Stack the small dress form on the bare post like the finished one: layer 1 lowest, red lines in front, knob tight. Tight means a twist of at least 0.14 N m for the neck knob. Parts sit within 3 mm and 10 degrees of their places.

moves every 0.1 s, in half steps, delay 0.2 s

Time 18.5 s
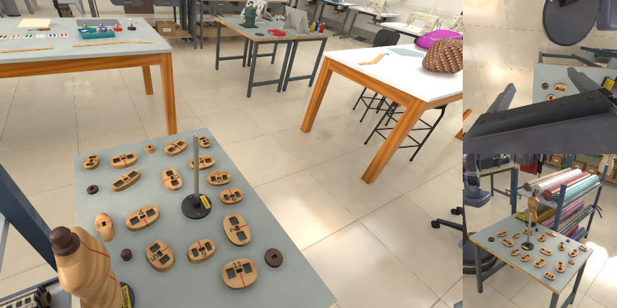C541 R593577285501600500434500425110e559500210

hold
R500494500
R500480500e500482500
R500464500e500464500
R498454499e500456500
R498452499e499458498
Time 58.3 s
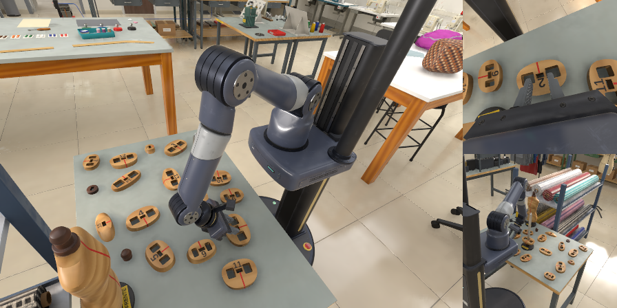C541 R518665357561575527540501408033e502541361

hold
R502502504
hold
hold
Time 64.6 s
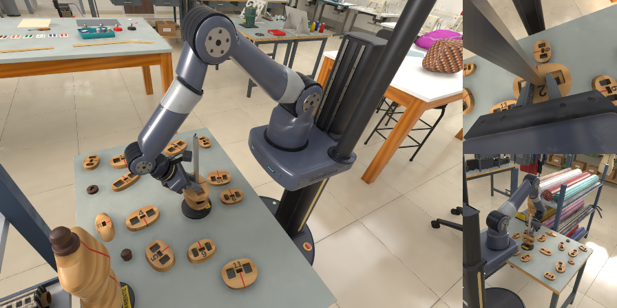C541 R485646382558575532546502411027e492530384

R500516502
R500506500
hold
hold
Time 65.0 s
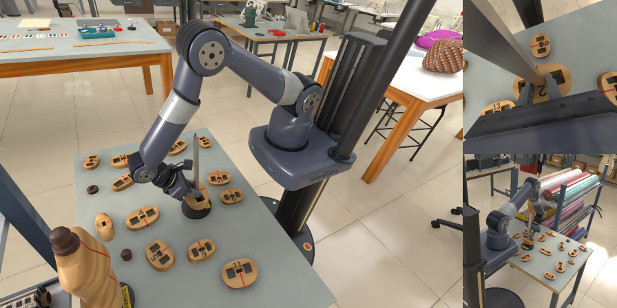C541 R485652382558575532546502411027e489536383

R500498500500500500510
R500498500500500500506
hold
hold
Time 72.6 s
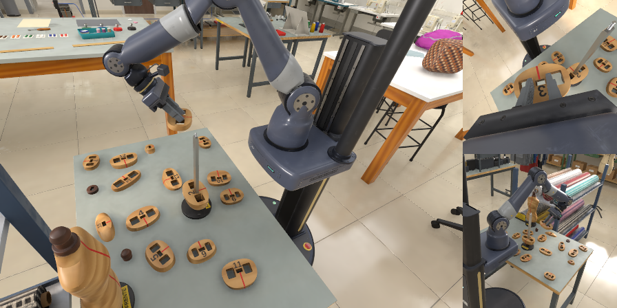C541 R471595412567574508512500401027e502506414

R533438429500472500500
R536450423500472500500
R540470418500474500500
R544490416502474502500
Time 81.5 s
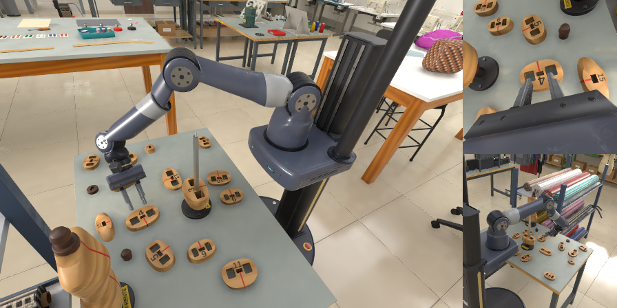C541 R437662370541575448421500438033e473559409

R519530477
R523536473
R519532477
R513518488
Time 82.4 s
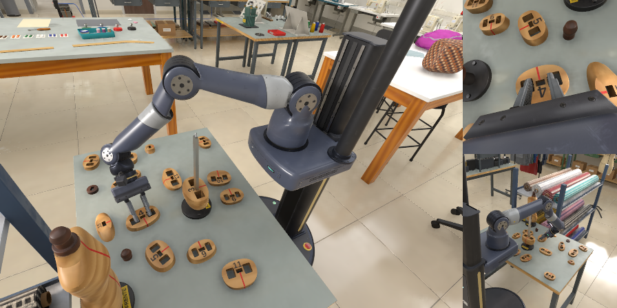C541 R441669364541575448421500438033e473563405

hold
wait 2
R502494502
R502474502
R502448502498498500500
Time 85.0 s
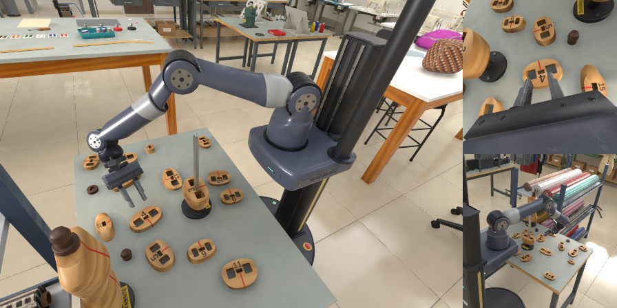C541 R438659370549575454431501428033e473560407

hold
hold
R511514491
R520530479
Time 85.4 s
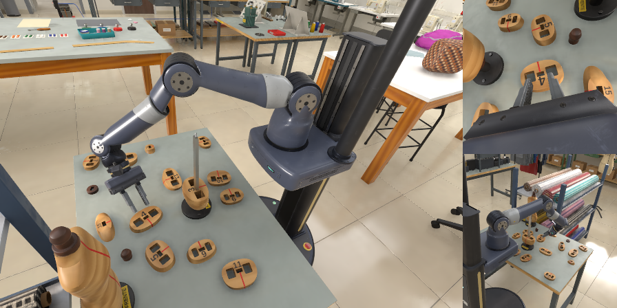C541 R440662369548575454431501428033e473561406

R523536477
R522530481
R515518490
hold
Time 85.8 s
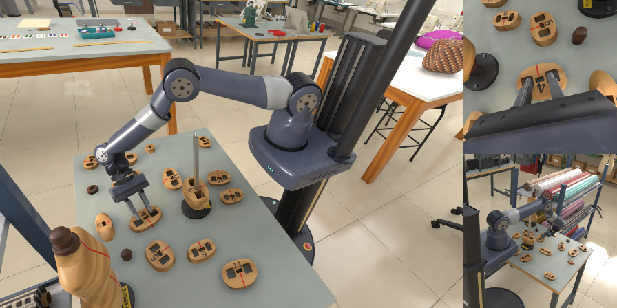C541 R443668365548575454431500428033e473564404

hold
hold
R502498500500502500467
hold
hold
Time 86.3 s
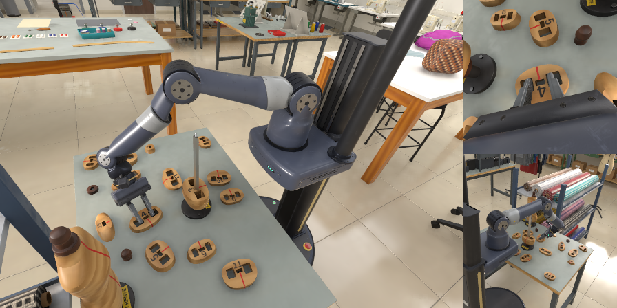C541 R444670364548575454431500428033e473565403

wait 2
R500496502
R500482502
R500460500
R508434501500494502500
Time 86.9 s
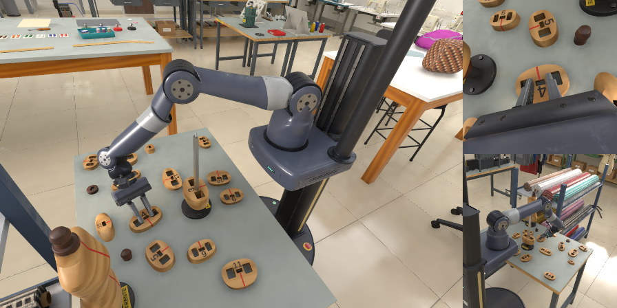C541 R444670364548575454430500429027e473564403

R517410506500482500500
R525398509500472500500
R534396512500466500500
R538396513500462500500
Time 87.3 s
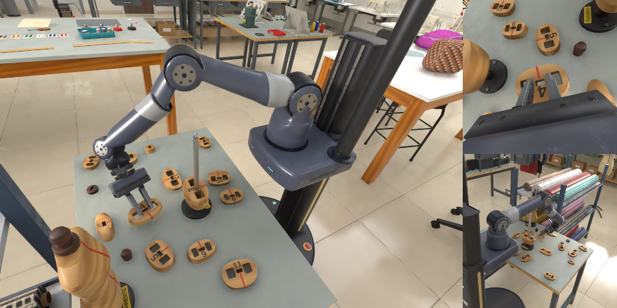C541 R446656364550575457434500425027e475553402

R538396515500460500500
R538396515500460500500
R538398515500462500500
R538398515500462500500
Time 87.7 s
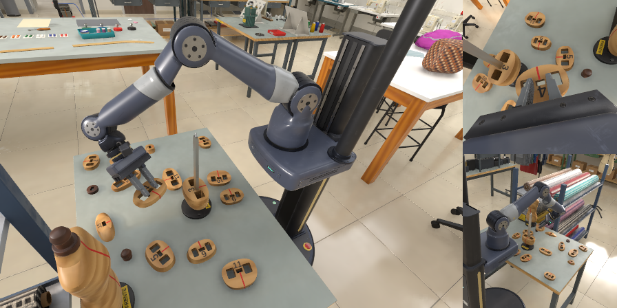C541 R453634367559576471457500410027e482536400

R538398515500460500500
R536398516500460500500
R536398516500460500500
R536402516500462502500
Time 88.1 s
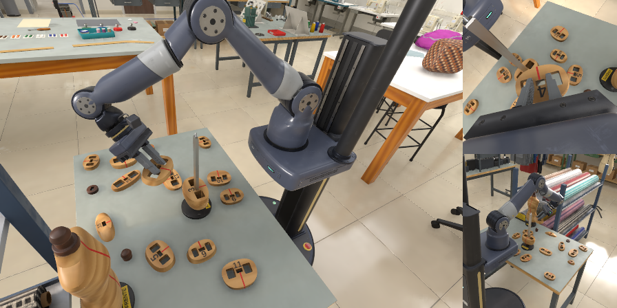C541 R461612370564576489484499401027e491522398

R539406517500462502500
R543416521500462502500
R550432526502462500500
R560454531504462498500
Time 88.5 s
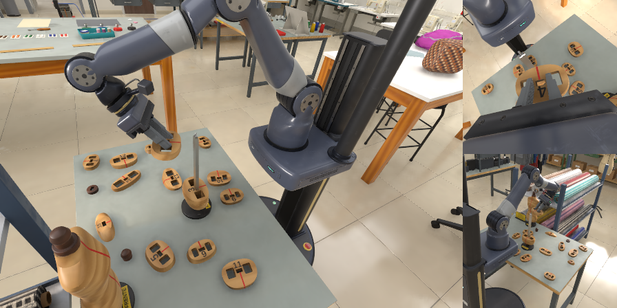C541 R469591373563577508513500401027e503509397

R567480536505464493500
R557506533503472494500
R531528518501484496500
R511532509
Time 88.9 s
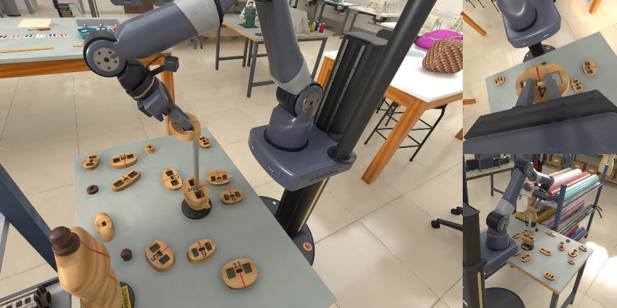C541 R482581380559576527540501408027e515500398

hold
hold
hold
R500502502
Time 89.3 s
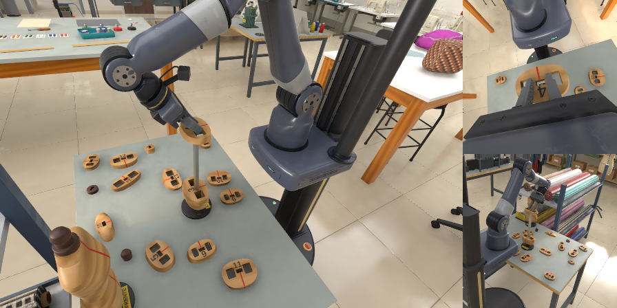C541 R485586382559574532546501411027e516500397

R500506502
R502510502502500500500
R502510502
R500510502
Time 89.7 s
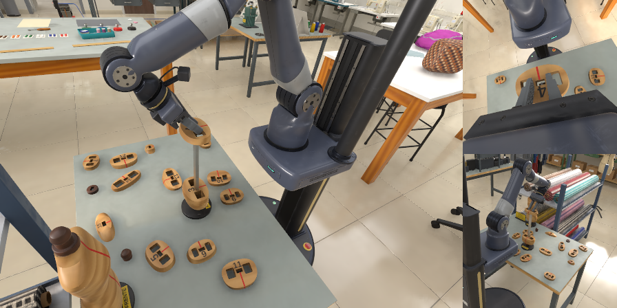C541 R485586382559575532546501411027e516500397

R500510502
R500510502
R500510500
R500510502
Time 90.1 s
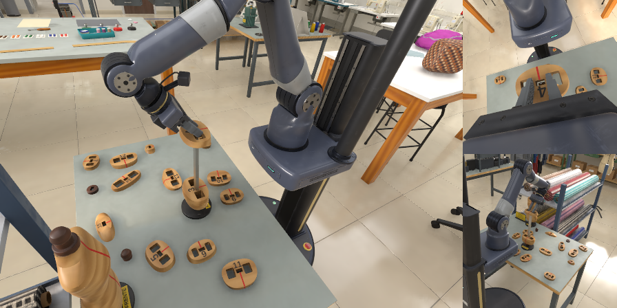C541 R485589382559574532546502411027e514501396

R502510502
hold
hold
R500502502
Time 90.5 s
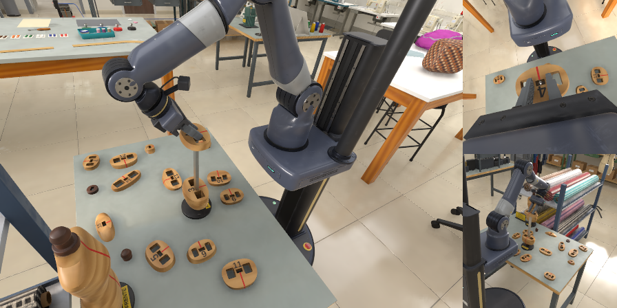C541 R485591382559574532546502411027e513502396

R500520502
R502544502
R502568502
R500584500
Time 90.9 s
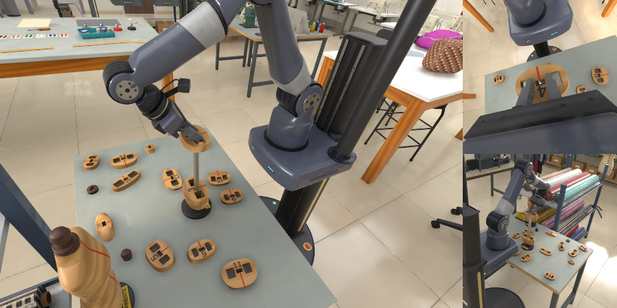C541 R485593382559574532546502411027e513503395

R500594500
R500596502500500502500
R500594502
R500594502
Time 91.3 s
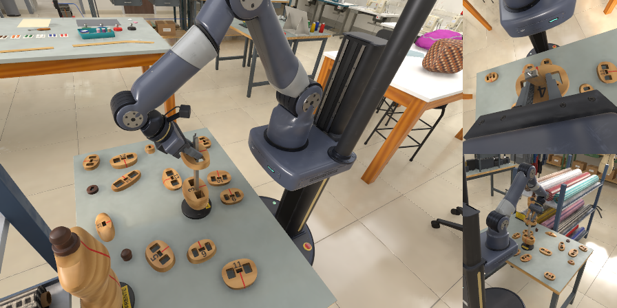C541 R485611382559574533546502411027e505510391

R500594502
R500586500
R500566500
R500544500
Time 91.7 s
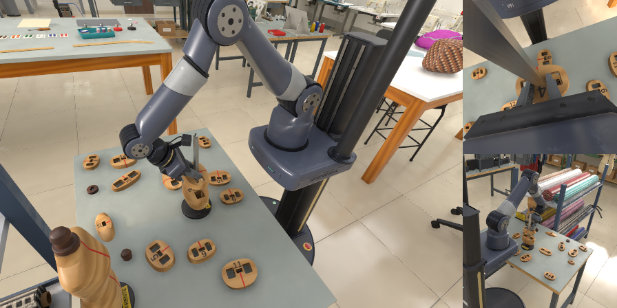C541 R485632382559574533547502412027e496522387

R500526502
R500512502
R500504502
hold
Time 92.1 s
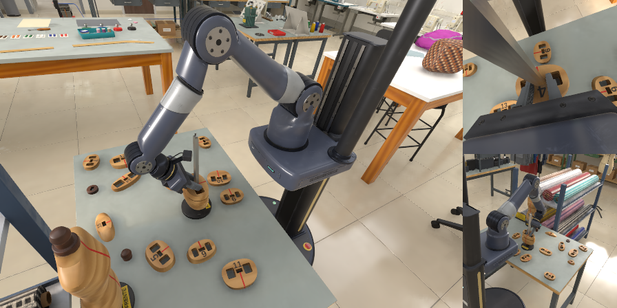C541 R485644382558574533547502412027e492530384

hold
R500500502500500500510
R500500502500500500506
hold
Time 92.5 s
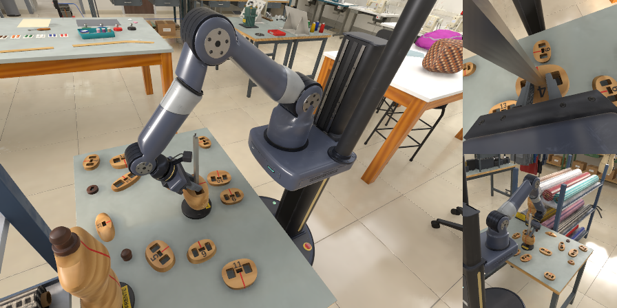C541 R485644382558574532547502412027e491530384

hold
R502498500
hold
R498494500
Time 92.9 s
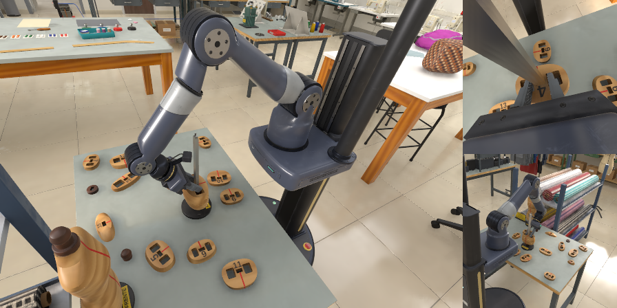C541 R485644382559574532547502411033e491530384

R489482495
R479470491
R472462485
R470460484
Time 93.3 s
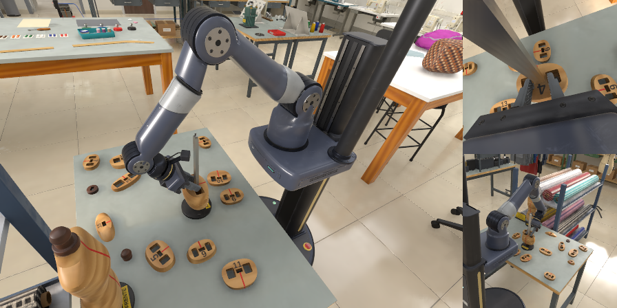C541 R483642381558574532546502411033e492530384

R483474490
R496490499
hold
hold
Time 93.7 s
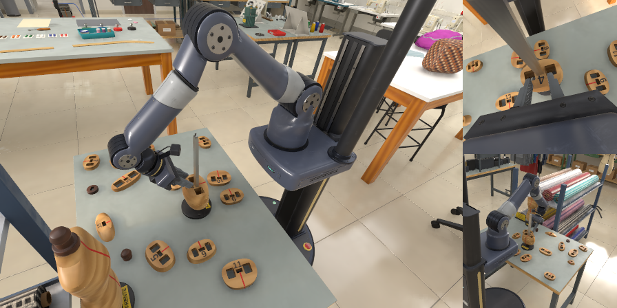C541 R478635378558574532546502411033e492528385

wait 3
R502500504
hold
R500500502
hold
R500500500500498500540
R499502492500488500540
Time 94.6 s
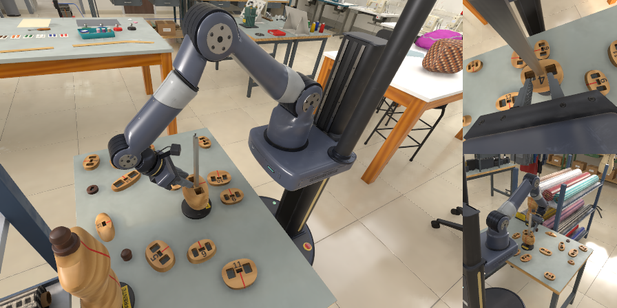C541 R478636378559574532546502411033e492528385

R498506484500478500540
R497508476500470500540
R494510472498464500534
R494512470498462502500
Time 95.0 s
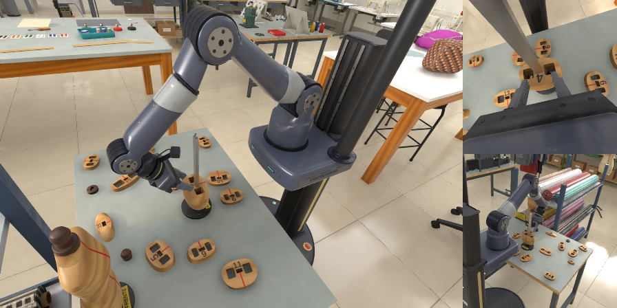C541 R477636376556574537554502416052e493530382

R494512470498462502500
R496512470498462502500
R496512470498462502500
R496512470498462502500
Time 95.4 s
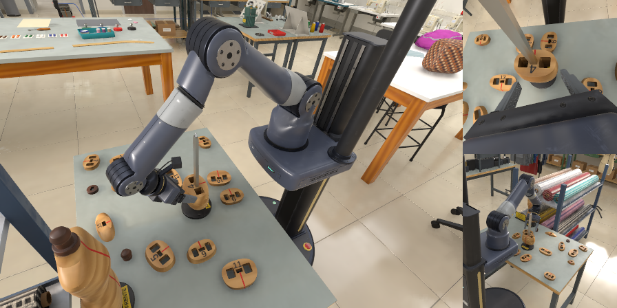C541 R476639370543575551575502434086e496533373

R494514470500462500500
R494514469500462500500
R494516469500462502500
R494516469500462502500
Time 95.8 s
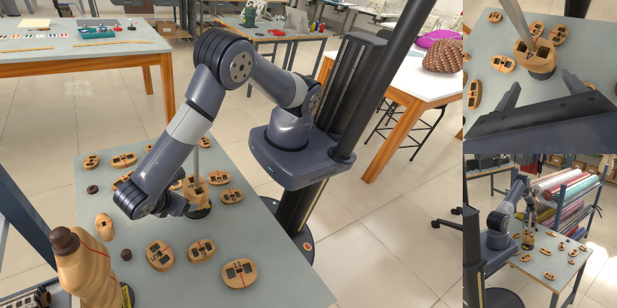C541 R474643362524575562592502462086e502537363

R494516467500462500500
R493516465500462500500
R494514467500462500500
R493514465498462500500
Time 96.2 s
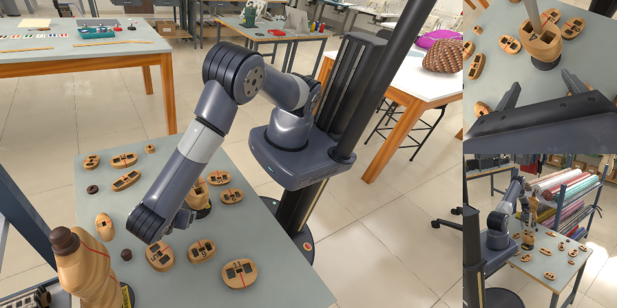C541 R473646355507575566599503486086e506539358

R493514465500462500500
R493516465500462500500
R493516465500462500500
R493516463500462500500
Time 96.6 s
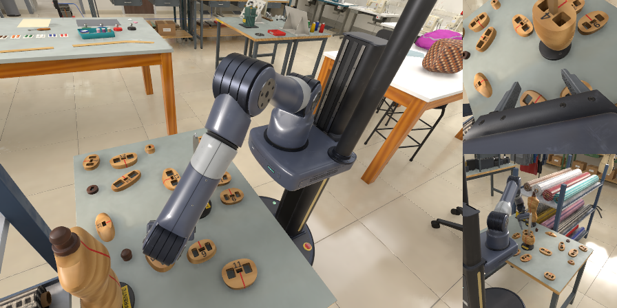C541 R471649346488575566599502515086e511542353

R493516463500462500500
R493516463500460500500
R491516463500460500500
R491518463500462500500
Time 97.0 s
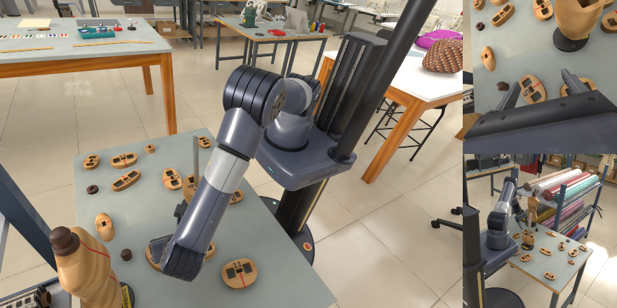C541 R470653338470574560590502543086e516545348

R490522469500464500500
R484530486500474500500
R480532505500486500500
R487520508500494500500
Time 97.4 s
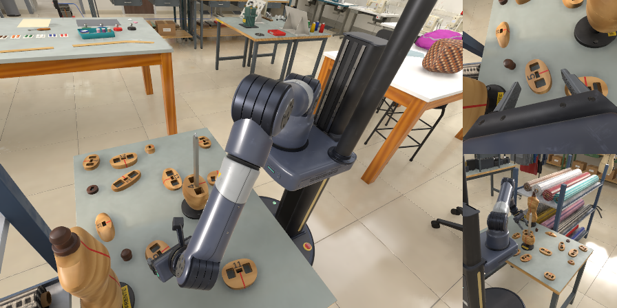C541 R467658329454574550574501567086e519547345

hold
hold
hold
hold
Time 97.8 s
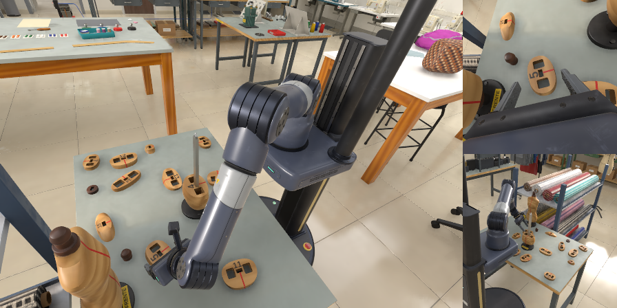C541 R465662329451574547570501572086e518551345

hold
hold
R499498504
hold
R500498502
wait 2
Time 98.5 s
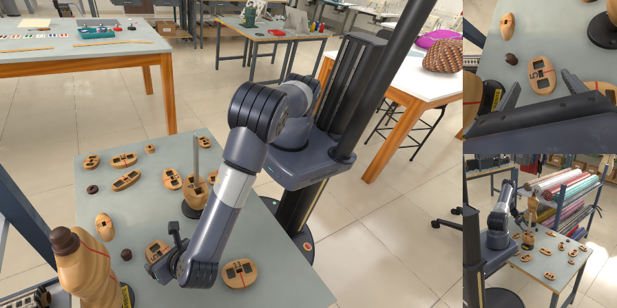C541 R464662330451574547570501572086e518551345

R492514513498498500500
R481530523
R477536525
R480530521
R490516513
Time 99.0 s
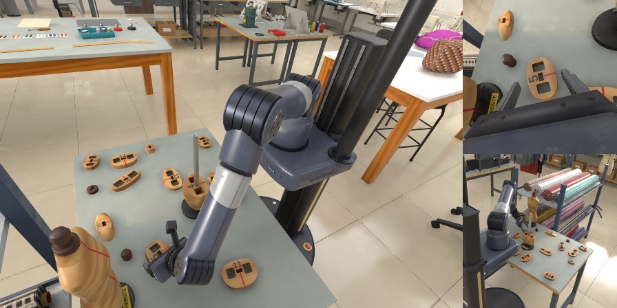C541 R462666332451574546569501572086e516552345

hold
R500498502
hold
R500498502500500502496
hold
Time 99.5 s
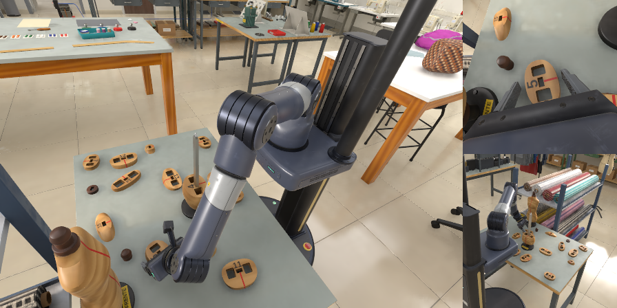C541 R459670334451574546569501572086e513556346

R500498502500500500496
R500498502500500500496
R501498504500500500496
R502498504500500500496
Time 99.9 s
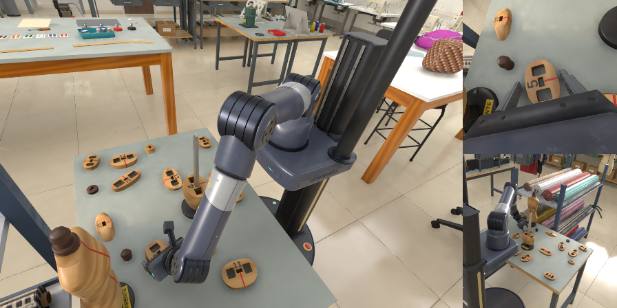C541 R459670334450573546569502572078e513556346

R500498502500500500496
R500498502500500500496
R500498502500500500496
R500498502498500500496
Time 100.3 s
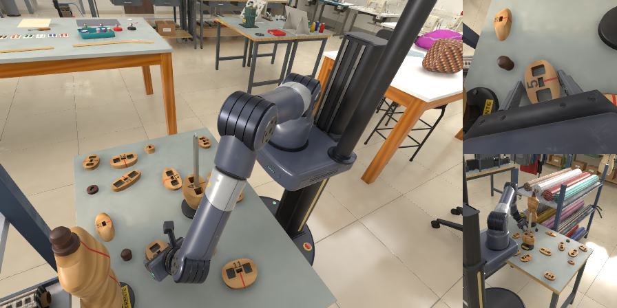C541 R459670334450573546569501572070e513556346

hold
R500498502500500500496
hold
hold
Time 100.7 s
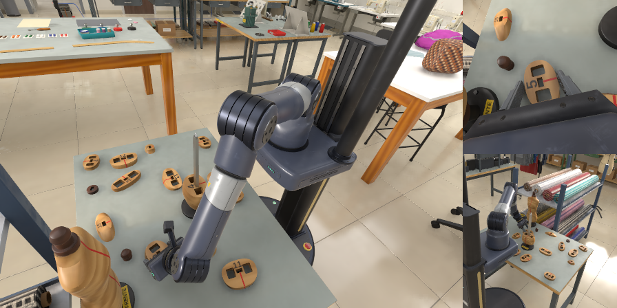C541 R459670334450573546569502572069e513556346

hold
R502492504
R502486504
R500472502
R501456504
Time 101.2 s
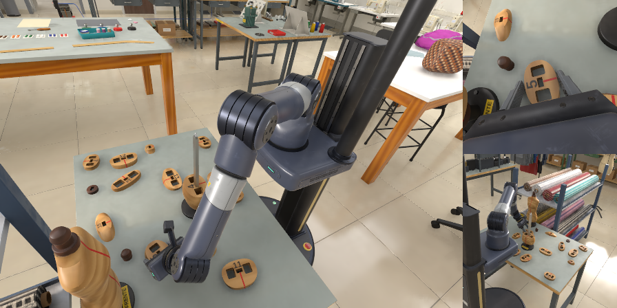C541 R460669334450573546569502572069e514556346

R504430512500502500500
R509408523500506500500
R512400533500508500500
R515400540502510500500
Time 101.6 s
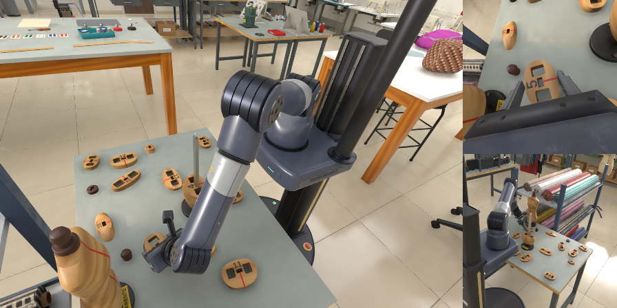C541 R460657336451574546570502572069e515547348

R518402544502510500500
R516402544502510500500
R516402544502510500500
R516404544500510500500
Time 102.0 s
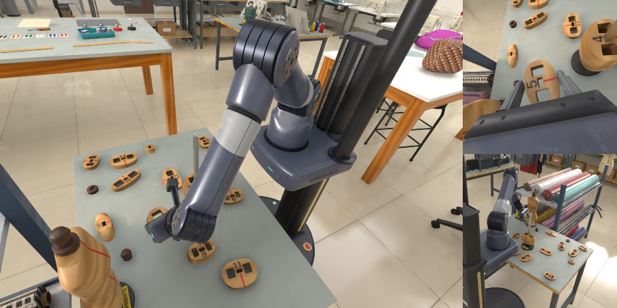C541 R463636344454573550574502567069e518528356

R518402544500510500500
R518404546500512500500
R518404546502510500500
R518406546502510500500
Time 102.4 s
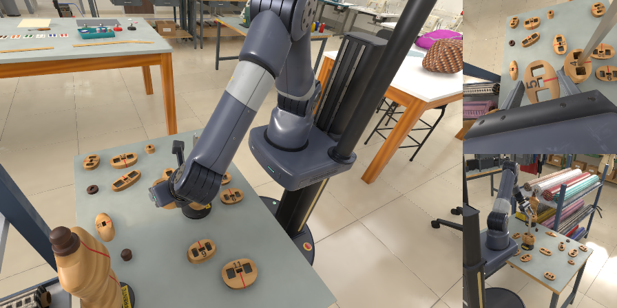C541 R467615354458574553579502561069e524511368

R518404546500510500500
R520406548500510502500
R527414555500510502500
R534428564500512500500
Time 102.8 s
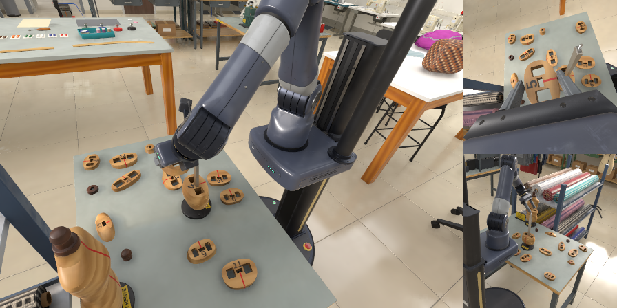C541 R471594364462574556584502555069e532499381

R546456575500512498500
R550486574500510498500
R535514550500506500500
R515532520
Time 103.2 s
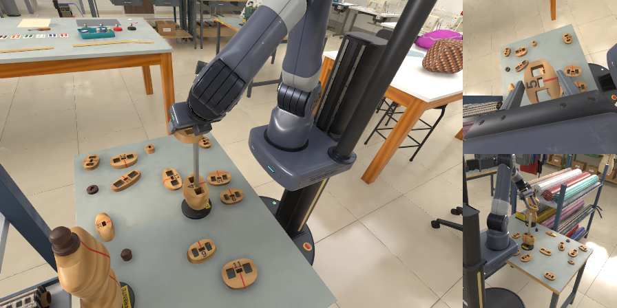C541 R480581378467574558588502548069e541490396

R503526506
hold
hold
hold
